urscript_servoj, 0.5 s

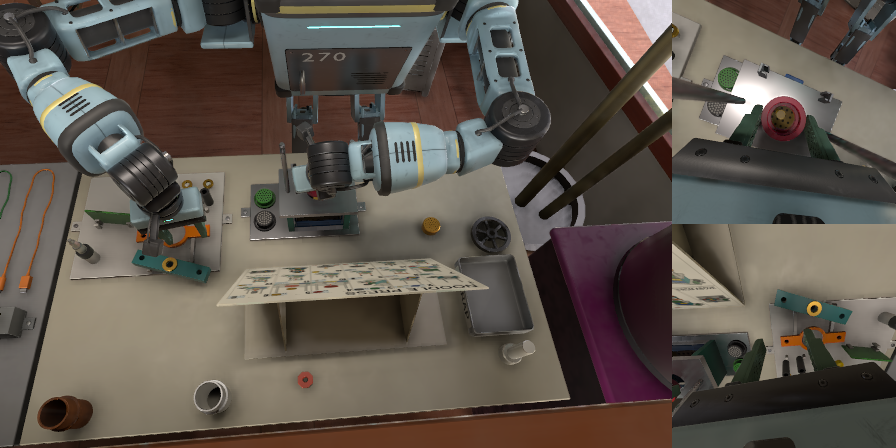R joints 126 63 -105 110 -87 84 -144, 464 -336 144, 0 0 -100, 18 -98 0, 54. L joints 111 4 -95 92 112 -82 -84, 344 -77 119, -42 -7 -91, -18 98 0, 58. Torso joints 429. Base. Camera 808 -98 866, -44 6 -90, 7 100 4
servoj([2.1992, 1.1055, -1.8369, 1.9285, -1.5136, 1.4592, -2.5170]) # right
rq_move(131) # right
servoj([1.9415, 0.0646, -1.6527, 1.5994, 1.9531, -1.4334, -1.4718]) # left
rq_move(121) # left
set_torso([0.429])
set_base([0.000, 0.000, 0.0000])

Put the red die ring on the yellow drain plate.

servoj([1.9208, 0.0629, -1.6649, 1.5930, 1.9336, -1.4224, -1.4793]) # left
rq_move(144) # left
set_base([0.000, 0.000, -0.0002])
